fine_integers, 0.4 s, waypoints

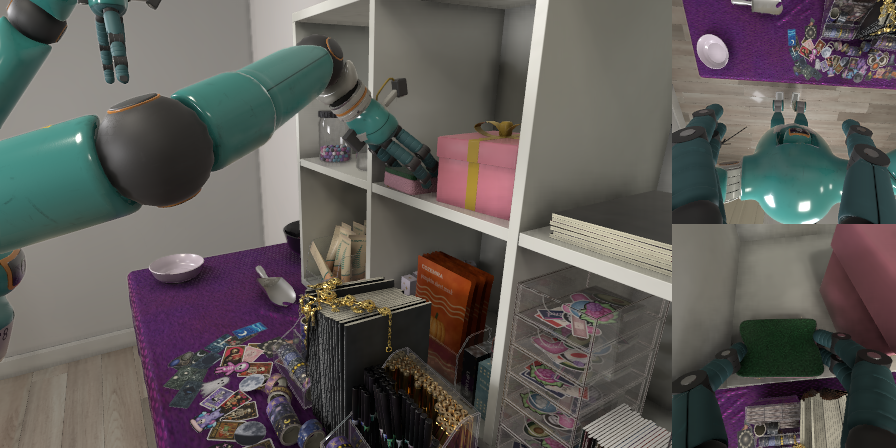R 763 -213 1125, 71 -5 -70, -6 -100 0, 75, tips 0 -50 145, 12 40 147, -12 42 147. L 366 62 1281, 0 0 -100, 0 -100 0, 126, tips 0 75 145, 12 -74 147, -12 -74 147. Camera 315 -762 1258, 46 83 -31, 87 -49 -1
76329,-21318,112491,28724,-850,12003,7452,0,-5037,14513,1152,4009,14675,-1151,4242,14680,36556,6212,128125,31416,-1,4,12610,0,7515,14544,1151,-7406,14654,-1152,-7407,14654

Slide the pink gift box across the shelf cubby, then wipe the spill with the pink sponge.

80089,-21483,112489,28663,-1002,11924,5925,0,-4698,14528,1151,3831,14669,-1152,3936,14675,36628,6225,128101,31417,-18,-5,12610,0,7514,14544,1152,-7406,14654,-1151,-7407,14654
